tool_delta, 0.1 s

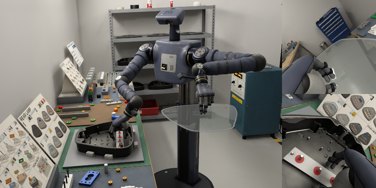R -148 692 1459, 0 100 0, -100 0 -9, 49, tips 15 15 124, 24 79 125, 6 80 125, -10 41 63, -21 39 58. L 278 487 1287, 1 98 -19, -5 19 98, 7, tips 16 -36 124, 24 -58 125, 7 -57 126, -10 -43 56, -22 -42 51. Base. Camera 734, -1 29 96, 100 4 0

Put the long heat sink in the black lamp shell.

R499500463500500502498t500500500i500498500m500498500r500500501l500500501 L500501498500500500493t501480493i498509497m499510495r500500500l501501501 B500500500
